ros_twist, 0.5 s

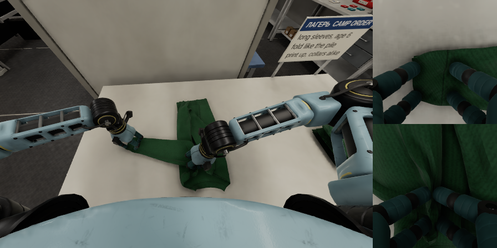R 259 -38 27, -2 21 -98, 10 -97 -21, 0, tips 19 -10 129, 19 6 128, -19 7 128, -19 -9 129. L 347 241 16, 0 0 -100, -16 -99 0, 30, tips 19 23 131, 19 -23 131, -19 -23 131, -19 22 131. Base. Head 0 57. Camera 121 0 528, 54 0 -84, 0 -100 0

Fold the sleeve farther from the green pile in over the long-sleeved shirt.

right_twist: {linear: {x: 0.000, y: 0.000, z: 0.000}, angular: {x: 0.00, y: 0.00, z: 0.00}}
right_gripper: {position: 0.000}
right_thumb: {thumb_x: 0.000, thumb_y: 0.000, thumb_z: 0.000}
right_index: {index_x: 0.000, index_y: 0.000, index_z: 0.000}
right_middle: {middle_x: 0.000, middle_y: 0.000, middle_z: 0.000}
right_ring: {ring_x: 0.000, ring_y: 0.000, ring_z: 0.000}
left_twist: {linear: {x: -0.002, y: -0.009, z: 0.000}, angular: {x: 0.00, y: 0.00, z: -0.01}}
left_gripper: {position: 0.000}
left_thumb: {thumb_x: 0.000, thumb_y: -0.031, thumb_z: -0.009}
left_index: {index_x: 0.000, index_y: 0.039, index_z: -0.015}
left_middle: {middle_x: 0.000, middle_y: 0.040, middle_z: -0.015}
left_ring: {ring_x: 0.000, ring_y: -0.040, ring_z: -0.017}
cmd_vel: {linear: {x: 0.000, y: 0.000}, angular: {z: 0.000}}
head: {pan: 0.00, tilt: 0.00}
